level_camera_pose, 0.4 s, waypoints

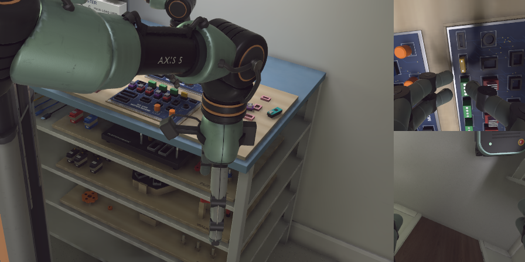R 59 515 600, 0 100 0, 0 0 100, 126, tips 0 -75 146, 12 74 147, -12 74 147. L 0 730 1352, 4 100 5, -62 6 -78, 13, tips 0 15 145, 12 -15 146, -12 -15 147. Base. Camera 1584, 4 55 83, 100 -6 0
R515629400500600500500500600126t500500500i500500500m500500500 L500683588504600505438506422013t500500500i500500500m500500500 B500500500

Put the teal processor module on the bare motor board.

L525681583503600501404503473015t500502501i500499500m500499500
